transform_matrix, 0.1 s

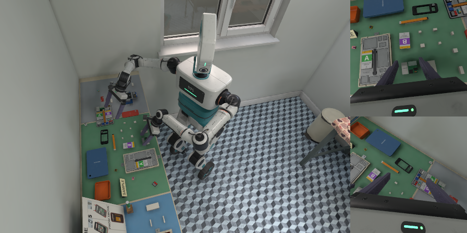R 531 -336 989, 50 -3 -86, -7 -100 0, 128. L 473 -94 862, 44 -24 -86, -48 -87 -1, 73. Base. Camera 950 604 2122, -47 -42 -77, -71 71 5
right matrix: 0.862 -0.067 0.502 0.531 -0.058 -0.998 -0.034 -0.336 0.503 0.000 -0.864 0.989; gripper: 0.128
left matrix: 0.755 -0.484 0.442 0.473 -0.421 -0.875 -0.240 -0.094 0.503 -0.005 -0.864 0.862; gripper: 0.073
base: 0.000 0.000 0.000

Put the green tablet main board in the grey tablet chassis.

left matrix: 0.755 -0.485 0.443 0.475 -0.420 -0.875 -0.241 -0.096 0.504 -0.004 -0.864 0.853
